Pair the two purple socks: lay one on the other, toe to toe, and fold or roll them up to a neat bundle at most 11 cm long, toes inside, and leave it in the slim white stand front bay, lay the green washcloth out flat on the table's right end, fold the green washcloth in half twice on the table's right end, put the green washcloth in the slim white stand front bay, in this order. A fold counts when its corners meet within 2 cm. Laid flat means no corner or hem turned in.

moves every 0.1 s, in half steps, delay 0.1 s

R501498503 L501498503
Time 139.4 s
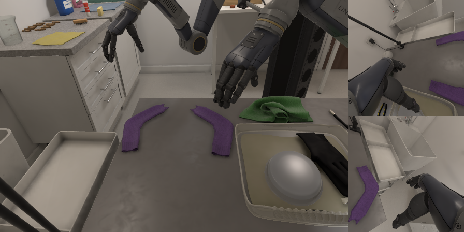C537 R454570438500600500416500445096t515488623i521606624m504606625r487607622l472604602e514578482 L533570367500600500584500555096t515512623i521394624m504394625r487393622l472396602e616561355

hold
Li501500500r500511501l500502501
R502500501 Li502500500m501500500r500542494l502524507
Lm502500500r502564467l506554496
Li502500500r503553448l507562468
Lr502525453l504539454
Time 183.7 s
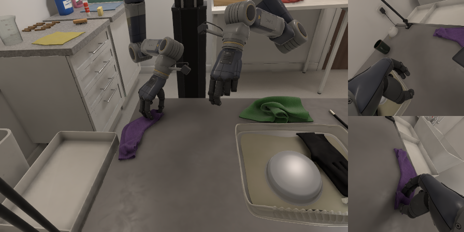C537 R474622420500600498426498433027t515527624i523569625m506568625r490540566l478539559e454593504 L528593397500600500544500590036t515478624i524428625m506428626r490459566l479461559e600573458

Rt500504500i500495500m500496501
Rt500504500i500494500m500496501
Rt500504500m500496500
Rt500504500i500495500m500495500
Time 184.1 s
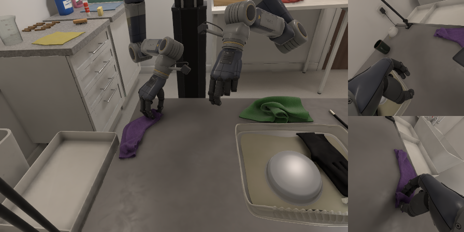C537 R474622420500600498426498433017t515531624i524563626m506563625r490540566l478539559e454593504 L528593397500600500544500590036t515478624i524428625m506428626r490459566l479461559e600573458

Rt500504500i500495500m500496500
Rt500504500i500495500m500496501
Rt500504500i500495500m500496501
Rt500505500i500501500m500496501
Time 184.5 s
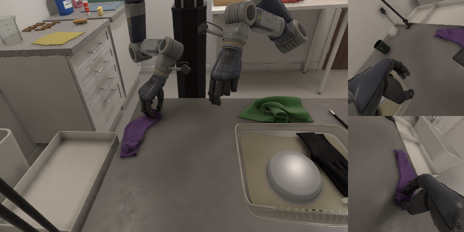C537 R474622420500600498426499433008t515535625i524558625m506558625r490540566l478539559e454593504 L528593397500600500544500590036t515478624i524428625m506428626r490459566l479461559e600573458

Rt500506500m500496500
Rt500507499m500498500
Rt500508499m500501500
Rt501511497i500498500m500497499
Rt502523491i499491497m499490496r500501498l501500498
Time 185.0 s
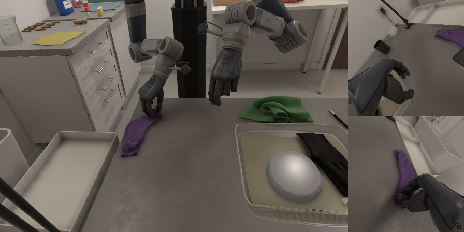C537 R474622420500600499426499433004t515538625i523558625m506556625r490540566l478539559e454593504 L528593397500600500544500590036t515478624i524428625m506428626r490459566l479461559e600573458

Rt504534482i497485494m499484492r500500497
Rt505537480i497483493m499482491l501500497
R498504504r500500497
R496494503r500500497l501500498
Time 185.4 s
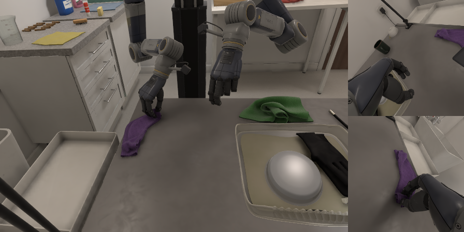C537 R474622420500600499426499433000t516540625i524556625m506555625r490540563l479539557e454593504 L528593397500600500544500590036t515478624i524428625m506428626r490459566l479461559e600573458

R492480498l500500498
R488466494r500500497l500500498
R490466493l500500498
R495478497r500501497l500501498
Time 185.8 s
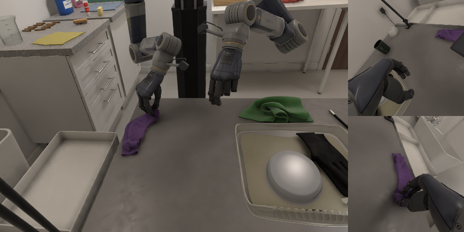C537 R472617419500600500426500433000t516541624i525556625m503553624r490540560l479539554e455593502 L528593397500600500544500590036t515478624i524428625m506428626r490459566l479461559e600573458

R498488499l500501498
hold
Rr500501498l500501499
R499500502l500501499
Rr499501499
Rr499502499l500501499
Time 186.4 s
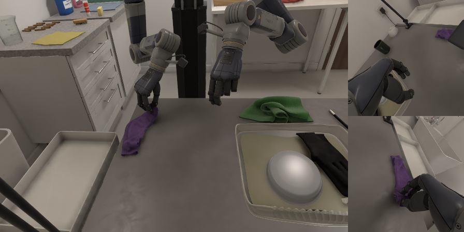C537 R472615419500600500426500433000t516541624i525556625m503553624r490543556l478542551e455593501 L528593397500600500544500590036t515478624i524428625m506428626r490459566l479461559e600573458

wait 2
R489492494500496500500
R479484484500488500500
R465476468500476500500
R455472456501466498500
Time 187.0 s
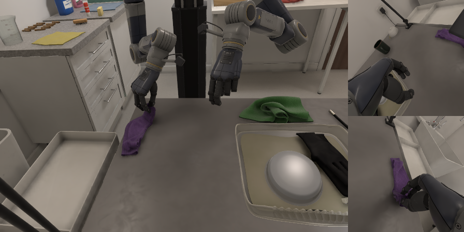C537 R469613416500600500431500428000t516541624i525556625m503553624r490543556l478542551e456593500 L528593397500600500544500590036t515478624i524428625m506428626r490459566l479461559e600573458

R456480455507456495500
R467492456511448492500
R477506458513448493500
R484518462512456495500
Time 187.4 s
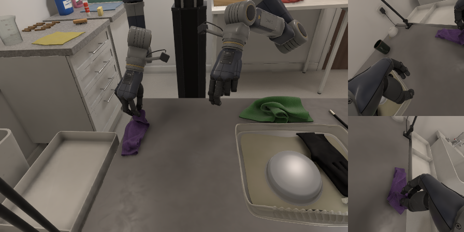C537 R460610406504600507460508409000t517541624i525556625m503552624r490543556l478542551e456593495 L528593397500600500544500590036t515478624i524428625m506428626r490459566l479461559e600573458

R489526465508468497500
R492528471503480499500
R496524482500490500500
R498516490498494499500t503535481m502486492
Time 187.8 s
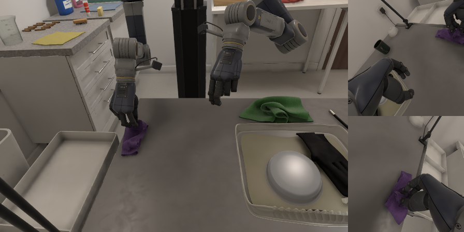C537 R458615399503599514480514403000t517541624i525556625m503552624r490543556l478542551e456592488 L528593397500600500544500590036t515478624i524428625m506428626r490459566l479461559e600573458

R498506495t501523488i497492496m502493495r500499502l500499501
Rt499499498i499507500m503510500r500498506l501498505
Rt498480500i500516500m502518501r501497507l501497506
Rt497477500i500517500m502521501r500498507l501498507
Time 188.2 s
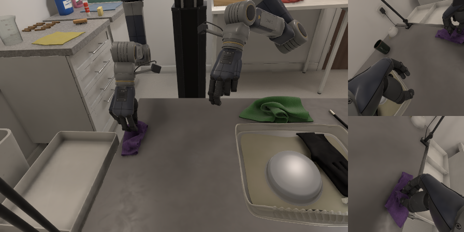C537 R458617397503599513483514402003t517541623i524560625m505557624r490541559l478540554e456592488 L528593397500600500544500590036t515478624i524428625m506428626r490459566l479461559e600573458

Rt498477500i500513500m501517501
Rt499491500i499505500m500507500l500500502
Rt500498500m500501500r500500502l500500501
R501498503t500500501i500501501m500500501
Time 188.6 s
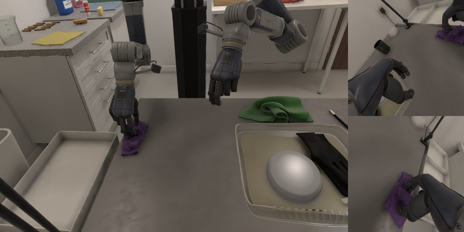C537 R458617397503599513482514403043t515518624i524575625m506576625r490540565l478539559e456592488 L528593397500600500544500590036t515478624i524428625m506428626r490459566l479461559e600573458

R501488503m500501500
R499474502i500501500m500501500
R497460492497498501500
R498456478496496503500
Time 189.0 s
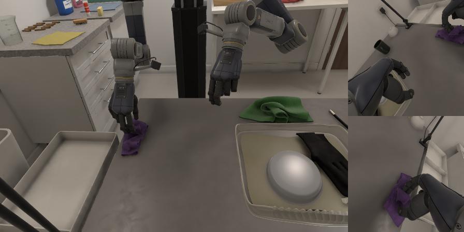C537 R458613397503599513483513402043t515518625i524576626m506576625r490540566l478539559e456592487 L528593397500600500544500590036t515478624i524428625m506428626r490459566l479461559e600573458

R495466457493492501500
R490482436488488501500
R488492428486488502500
R491494430486488502500
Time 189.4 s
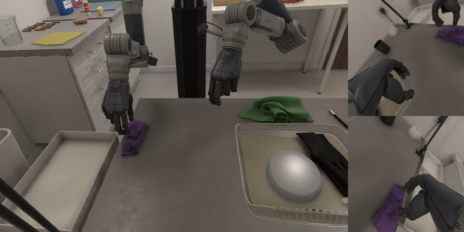C537 R456607385501600507489507401043t515518625i523576625m506576625r490540566l478539559e455590479 L528593397500600500544500590036t515478624i524428625m506428626r490459566l479461559e600573458

R495496448490490502500
R496498469493494501500
R498498487
hold
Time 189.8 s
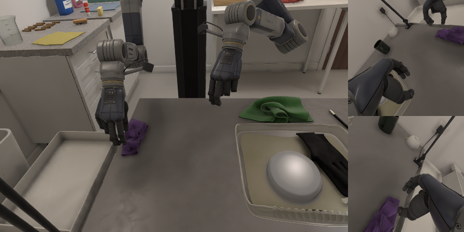C537 R455607375500600500496500400043t515518625i523576625m506576625r490540566l478539559e454587472 L528593397500600500544500590036t515478624i524428625m506428626r490459566l479461559e600573458

R499500502
hold
hold
hold
hold
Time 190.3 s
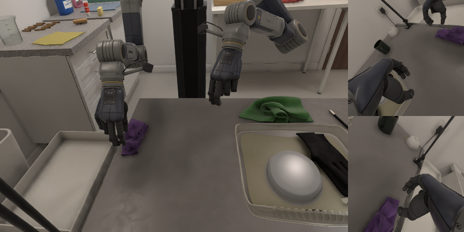C537 R455607375500600500495500400043t515518625i523576625m506576625r490540566l478539559e454587472 L528593397500600500544500590036t515478624i524428625m506428626r490459566l479461559e600573458

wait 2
R502510505500496500500
R506522510500492500500
R509536514500492500500
R508544515498492499500
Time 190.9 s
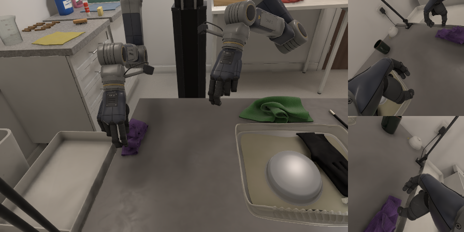C537 R456610376500600500499500400043t515518625i523576625m506576625r490540566l478539559e454588473 L528593397500600500544500590036t515478624i524428625m506428626r490459566l479461559e600573458

R505542512498494499500
R502536505
R501530503
R500526500
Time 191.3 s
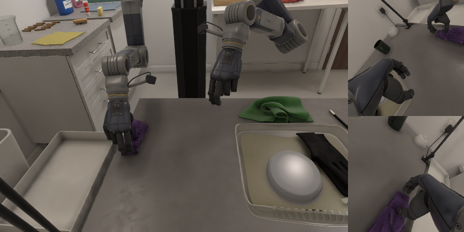C537 R457619378500600500502500400043t515518625i523576625m506576625r490540566l478539559e454589478 L528593397500600500544500590036t515478624i524428625m506428626r490459566l479461559e600573458

R499520502
R501514503
Rt501505500i500496500m500496500
Rt501506500m500495500
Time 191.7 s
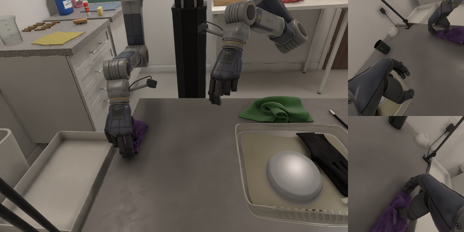C537 R457622377500600499502499400044t514517624i523576625m506576625r490540566l478539559e454590479 L528593397500600500544500590036t515478624i524428625m506428626r490459566l479461559e600573458

Ri500496500
Rt501501500i500496500m500495500
R498512504i500496500m500495500
Ri500496500
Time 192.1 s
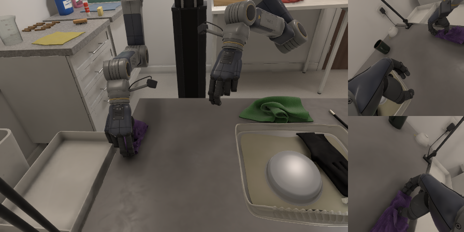C537 R457622377500600500502500400037t514518624i523571625m506570625r490540566l478539559e454589478 L528593397500600500544500590036t515478624i524428625m506428626r490459566l479461559e600573458

Ri500496500m500495500
Ri500496500m500495500
Ri500496500m500495500
Ri500496500m500495500
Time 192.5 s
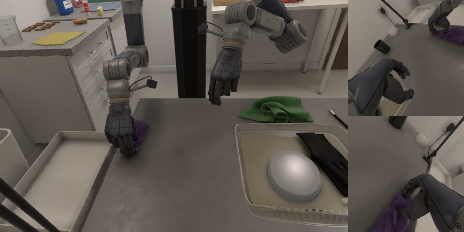C537 R457622377500600500502500400032t514518624i523566625m506564625r490540566l478539559e454589478 L528593397500600500544500590036t515478624i524428625m506428626r490459566l479461559e600573458

Ri500496500m500495500
Ri500496500m500495500
Ri500495500m500495500
Ri500495500m500495500
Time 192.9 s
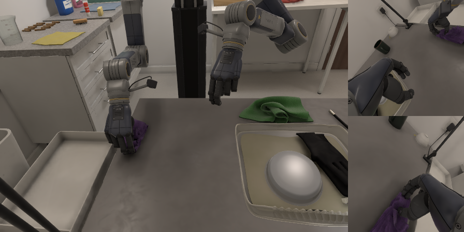C537 R457622377500600500502500400027t514518624i523561625m506558625r490540566l478539559e454589478 L528593397500600500544500590036t515478624i524428625m506428626r490459566l479461559e600573458

Ri500495500m500495500
Ri500495500m500495500
Ri500495500m500495500
Ri500495500m500495500
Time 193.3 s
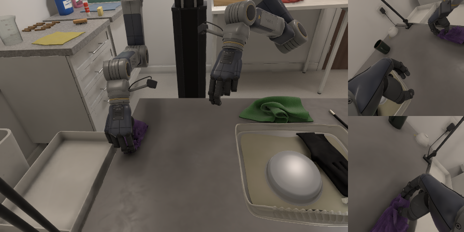C537 R457622377500600500502500400021t514518624i524555626m506552626r490540566l478539559e454589478 L528593397500600500544500590036t515478624i524428625m506428626r490459566l479461559e600573458

Ri500495500m500495500
Ri500494499
Rt501511499i499496498m499497498
Rt502526495i497490496m498491494r500501498l501501498
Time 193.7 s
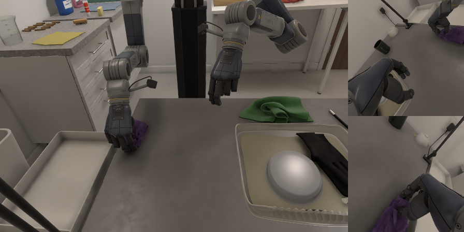C537 R457622377500600500502500400015t514518624i524549625m507547626r490540566l478539559e454589478 L528593397500600500544500590036t515478624i524428625m506428626r490459566l479461559e600573458

Rt504538488i495486493m498485490r500500497
Rt505537486i496487493m499485491l501501497
Rt505534486r500500497
R499502506t504534486i495487493r500500497l500500498
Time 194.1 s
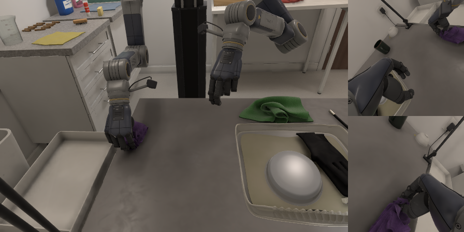C537 R457622377500600500502500400000t515529623i523544623m505543623r490540563l479540557e454590479 L528593397500600500544500590036t515478624i524428625m506428626r490459566l479461559e600573458

R498492508i495486492l500500498
R499478511t504534486r500500497l500500498
R499464515t504535485l500501498
R498466512r500501497l500501498
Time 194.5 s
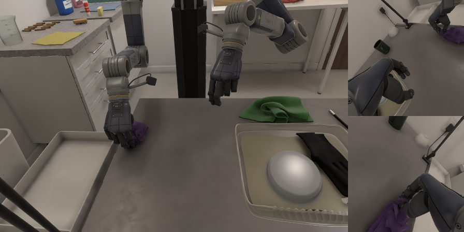C537 R457619379500600500502500400000t515530623i523545624m506544624r490540560l479540554e454590479 L528593396500600500544500590036t515478624i524428625m506428626r490459566l479461559e600573458

R498478508l500501498
R500488504r500501498l500501498
Ri494485492r500501498
Rl500501499
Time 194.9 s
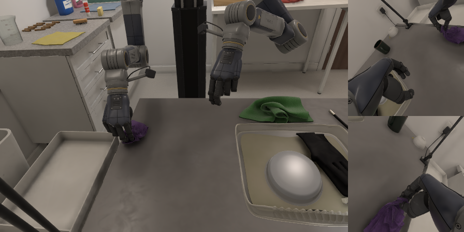C537 R457615380500600499502499400000t515531623i523545624m506544624r490541557l478541552e454590480 L528593397500600500544500590036t515478624i524428625m506428626r490459566l479461559e600573458

Rr499501499
Rt504535485r499501499
hold
Rr500501499
R499498502
R498492512500502500500m498485490r500501500
R498482526500506500500
R498472546496514500500
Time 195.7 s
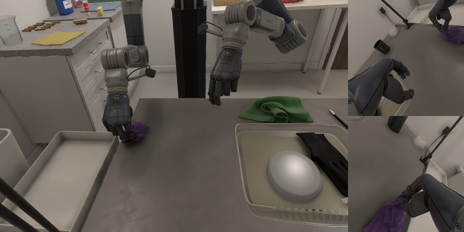C537 R457614381500600500502500400000t515531624i524545624m506545624r490543556l478542551e454590480 L528593397500600500544500590036t515478624i524428625m506428626r490459566l479461559e600573458

R498466564491520500500
R504480574481522501500
R509498574473522504500
R511512562478516504500
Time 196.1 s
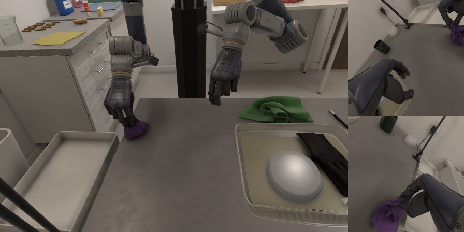C537 R457609393499600491488491401000t515531624i524545624m506545625r490543556l478542551e456593494 L528593397500600500544500590036t515478624i524428625m506428626r490459566l479461559e600573458

R509520548486510502500
R507520531
R502514517t504534486i494486493m498485490
R501506507500500500500t502524491i497495497m499496495r500499502l501499501
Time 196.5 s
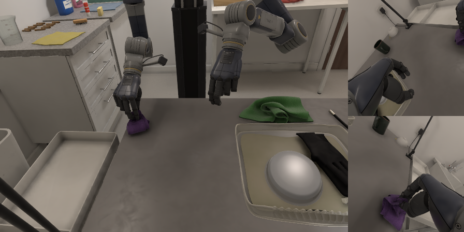C537 R459612403496598479480479404000t515531624i524545624m506545625r490543556l478542551e456593513 L528593397500600500544500590036t515478624i524428625m506428626r490459566l479461559e600573458

Rt500503499i501513502m501516501r500497504l501498505
R501500503t500486501i502526502m501527501r500498508
Rt500482501i501525500m501524500r500499505
Rt500482501i499517499m500520500r500500503
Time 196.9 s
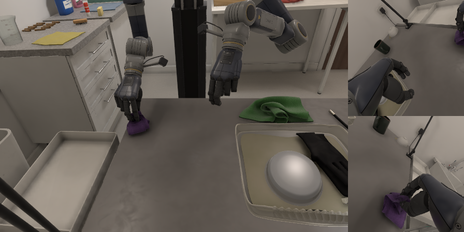C537 R459613404496598479480479404010t515533623i524557626m506559625r490541560l479540555e456592514 L528593397500600500544500590036t515478624i524428625m506428626r490459566l479461559e600573458

Rt500493500i499510499m500508500r500500502l500500502
Rt500499500i499504500
Rr500500502
Rr500500502l500500501
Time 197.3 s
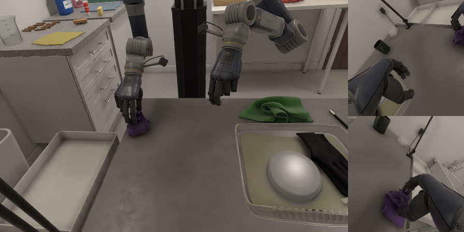C537 R459613404496598480480479404045t515517624i524576625m506577625r490541565l478540558e456592514 L528593397500600500544500590036t515478624i524428625m506428626r490459566l479461559e600573458

Rt500499500i500502500m500502500
R501498507510500498500
R502498514520500497500l500499501
R504500527525500495500t500499500
R507502539525500495500
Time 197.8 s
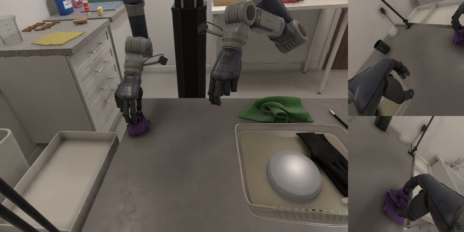C537 R459613406498599487480487403047t515516624i524578625m507578625r490540566l478540559e456593511 L528593397500600500544500590036t515478624i524428625m506428626r490459566l479461559e600573458

R509500548517500498500l501500501
R510494550
R508478540503496499500
R504462522501488498500t500496500i500504500m500504500
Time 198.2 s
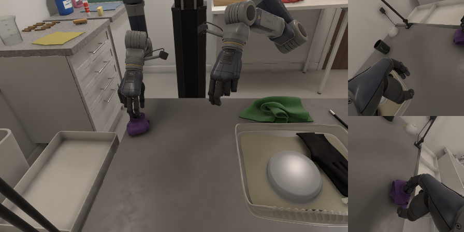C537 R461613416500600499480499402048t515516624i524578625m507578625r490540566l479539560e456593513 L528593397500600500544500590036t515478624i524428625m506428626r490459566l479461559e600573458

R497458494500472500500t500487500i500512500m500512500
R493462469500454500500t500479500i500520500m500520500
R489474456500440500500t500476499i500523499m500524500
R487482451500432500500
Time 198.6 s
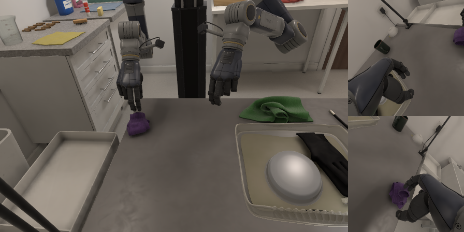C537 R461605415500600500501500400070t515504625i524589626m507590626r490540566l479539560e456593508 L528593397500600500544500590036t515478624i524428625m506428626r490459566l479461559e600573458

R487484451500430500500
R490486454498434499500
R492490467498452499500
R495492479500470500500
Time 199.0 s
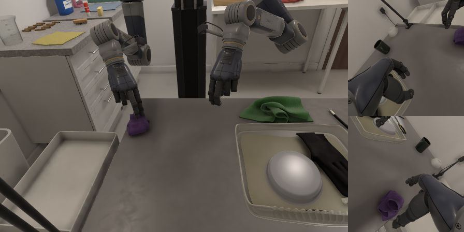C537 R459601404501600500550500414096t515488623i524605624m507606626r490540566l479539560e454592488 L528593396500600500544500590036t515478624i524428625m506428626r490459566l479461559e600573458

R497496492499484502500
hold
hold
hold
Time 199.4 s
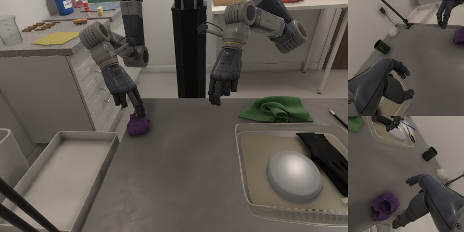C537 R458600401500600500563500422096t515488623i524605624m507606626r490540566l479539560e453591482 L528593397500600500544500590036t515478624i524428625m506428626r490459566l479461559e600573458

hold
hold
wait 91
R502502505500490500500
R504508509500476500500
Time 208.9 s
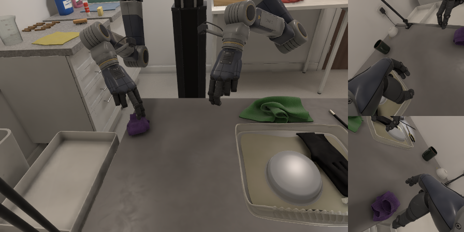C537 R458601401500600500563500422096t515488623i524605624m507606626r490540566l479539560e453591482 L528593397500600500544500590036t515478624i524428625m506428626r490459566l479461559e600573458

R504518513500456500500
R507524517500440500500
R508528520500434500500
R508532520500436500500
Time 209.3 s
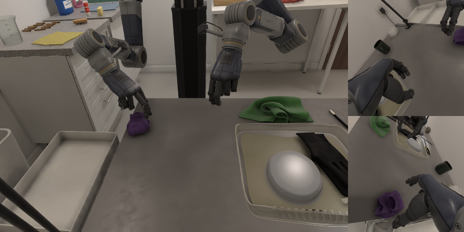C537 R459605404500600500587500450096t515488623i524605624m507606626r490540566l479539560e451590480 L528593397500600500544500590036t515478624i524428625m506428626r490459566l479461559e600573458

R506540514500452500500
R504546509500472500500
R502550505500488500500
R501548503
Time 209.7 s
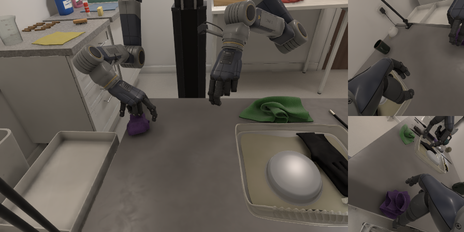C537 R461615407500600500598500480096t515488623i524605624m507606626r490540566l479539560e449589477 L528593397500600500544500590036t515478624i524428625m506428626r490459566l479461559e600573458

R499536502
R499522502t500509502i500494501m500496500
R499510502t500517502i500486501m500488500
Ri500486501
